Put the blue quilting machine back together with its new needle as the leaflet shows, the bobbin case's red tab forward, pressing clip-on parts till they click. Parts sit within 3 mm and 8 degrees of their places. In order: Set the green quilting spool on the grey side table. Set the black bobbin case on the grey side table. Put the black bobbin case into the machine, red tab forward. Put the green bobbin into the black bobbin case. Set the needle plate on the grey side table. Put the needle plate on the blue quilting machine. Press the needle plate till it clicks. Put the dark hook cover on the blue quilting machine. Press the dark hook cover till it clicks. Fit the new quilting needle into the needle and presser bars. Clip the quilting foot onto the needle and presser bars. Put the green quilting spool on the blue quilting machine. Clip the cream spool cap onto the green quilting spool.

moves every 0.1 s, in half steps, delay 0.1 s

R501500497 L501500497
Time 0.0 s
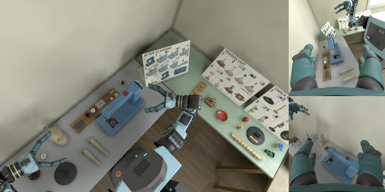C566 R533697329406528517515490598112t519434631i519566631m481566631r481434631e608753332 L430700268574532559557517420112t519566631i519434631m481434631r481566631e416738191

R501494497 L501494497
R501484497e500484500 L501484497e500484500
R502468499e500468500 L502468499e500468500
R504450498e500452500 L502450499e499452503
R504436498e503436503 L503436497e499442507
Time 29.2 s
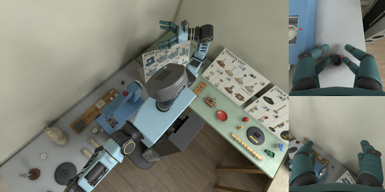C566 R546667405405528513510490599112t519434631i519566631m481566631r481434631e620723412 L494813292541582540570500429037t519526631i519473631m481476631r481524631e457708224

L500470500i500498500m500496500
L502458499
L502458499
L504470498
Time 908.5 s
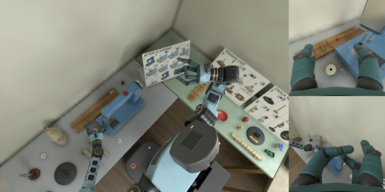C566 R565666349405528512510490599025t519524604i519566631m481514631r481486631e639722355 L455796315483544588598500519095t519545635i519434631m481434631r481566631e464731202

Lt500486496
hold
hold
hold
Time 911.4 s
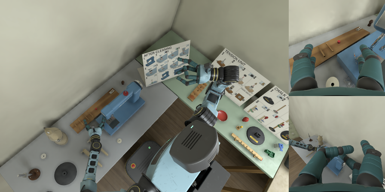C566 R565666349405528512510490599025t519524604i519566631m481514631r481486631e639722355 L451800323483544588598500519112t519566631i519434631m481434631r481566631e466735210

hold
L501504497
L501508497
L499508498
hold
L497500499
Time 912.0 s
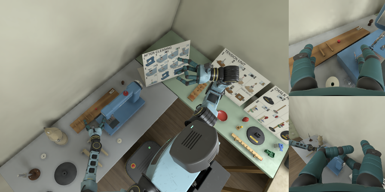C566 R565666349405528512510490599025t519524604i519566631m481514631r481486631e639722355 L451801323483544588598500519112t519566631i519434631m481434631r481566631e466736210

L497500497
L494500496
L491500495r500499500
L491498493
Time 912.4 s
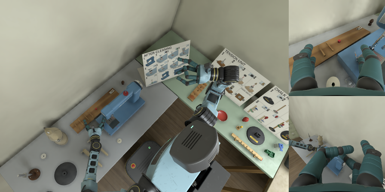C566 R565666349405528513510490599025t519524604i519566631m481514631r481486631e639722355 L450801323483544588598500519112t519566631i519434631m481434631r481567631e467736210

L491498493
L491500495
L492500497
hold
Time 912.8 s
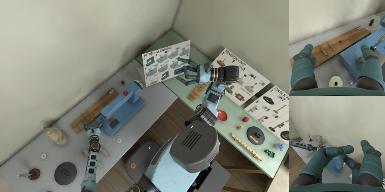C566 R565666349405528512510490599025t519524604i519566631m481514631r481486631e639722355 L449801322483544588598500519112t519566631i519434631m481434631r481566631e467737209

hold
L499498498
hold
hold
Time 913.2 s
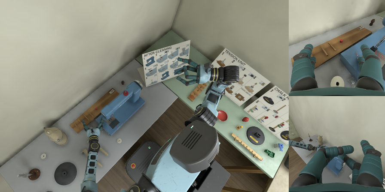C566 R565666349405528512510490599025t519524604i519566631m481514631r481486631e639722355 L448801322483544588598500519112t519566631i519434631m481434631r481567631e467737209

hold
hold
hold
hold
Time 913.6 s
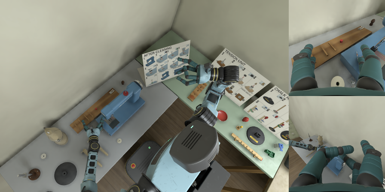C566 R565666349405528512510490599025t519524604i519566631m481514631r481486631e639722355 L448801322483544588598500519112t519566631i519434631m481434631r481567631e467737209

hold
hold
hold
hold
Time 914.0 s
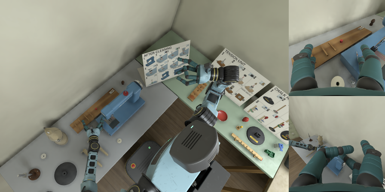C566 R565666349405528513510490599025t519524604i519566631m481514631r481486631e639722355 L448801322483544588598500519112t519566631i519434631m481434631r481567631e467737209

hold
L503500497
L504500494
L503500490
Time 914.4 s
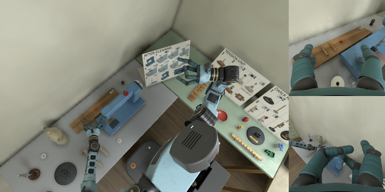C566 R565666349405528512510490599025t519524604i519566631m481514631r481486631e639722355 L448801322483544588598500519112t519566631i519434631m481434631r481566631e467737209

L500498489
L496498491
L495500493
L492500497
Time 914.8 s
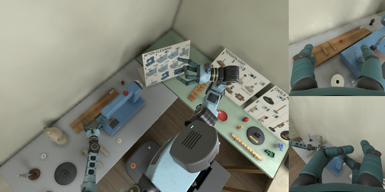C566 R565666349405528512510490599025t519524604i519566631m481514631r481486631e639722355 L448801321483544588598500519112t519566631i519434631m481434631r481566631e467737208

L490500497
L491498499
L491498499
hold
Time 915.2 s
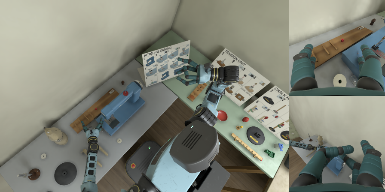C566 R565666349405528512510490599025t519524604i519566631m481514631r481486631e639722355 L447801321483544588598500519112t519566631i519434631m481434631r481567631e468737208

hold
hold
hold
hold
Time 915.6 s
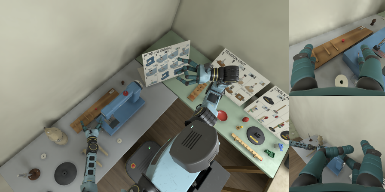C566 R565666349405528512510490599025t519524604i519566631m481514631r481486631e639722355 L446801321483544588598500519112t519566631i519434631m481434631r481567631e468737208

hold
hold
hold
hold
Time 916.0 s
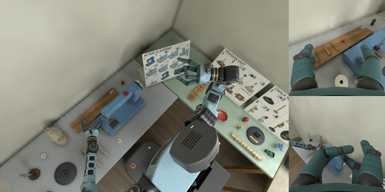C566 R565666349405528513510490599025t519524604i519566631m481514631r481486631e639722355 L446801321483544588598500519112t519566631i519434631m481434631r481567631e468737208

hold
L497500499
L496500500
L493500499
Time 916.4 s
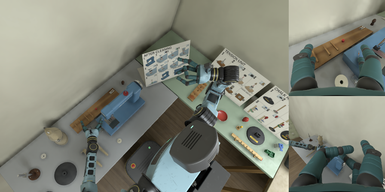C566 R565666349405528512510490599025t519524604i519566631m481514631r481486631e639722355 L446801321483544588598500519112t519566631i519434631m481434631r481567631e468738208

L491500499
L491500499
L492498501
L492498501
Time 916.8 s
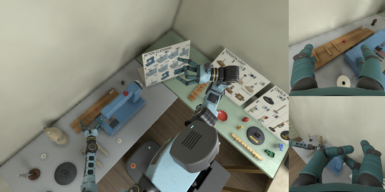C566 R565666349405528513510490599025t519524604i519566631m481514631r481486631e639722355 L445801321483544588598500519112t519566631i519434631m481434631r481567631e468738208

L492498501
hold
hold
hold
